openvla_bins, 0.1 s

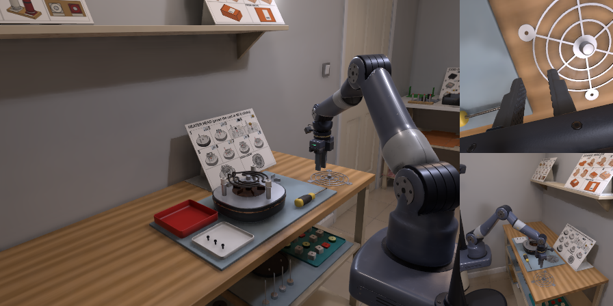R 371 54 1339, 5 94 33, 71 -26 65, 29. Base. Camera 571, -5 -95 -31

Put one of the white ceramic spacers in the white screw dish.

114 128 114 128 128 128 66 128 128 128
